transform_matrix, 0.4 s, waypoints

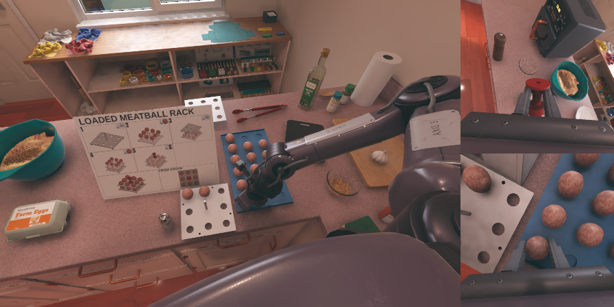R 381 -199 26, 28 9 -96, 33 -94 1, 38. L 481 505 346, 61 42 -67, 77 -51 38, 21. Base. Head -23 53. Camera 123 -28 691, 55 -24 -80, -40 -92 0
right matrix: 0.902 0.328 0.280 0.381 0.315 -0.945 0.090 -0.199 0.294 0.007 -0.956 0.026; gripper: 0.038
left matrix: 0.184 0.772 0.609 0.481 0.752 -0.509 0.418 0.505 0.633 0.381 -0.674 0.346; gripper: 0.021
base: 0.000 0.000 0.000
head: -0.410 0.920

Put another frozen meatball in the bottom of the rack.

right matrix: 0.891 0.368 0.267 0.383 0.355 -0.930 0.099 -0.183 0.284 0.006 -0.959 0.088; gripper: 0.034
left matrix: 0.184 0.772 0.609 0.481 0.752 -0.509 0.418 0.505 0.633 0.381 -0.674 0.347; gripper: 0.009
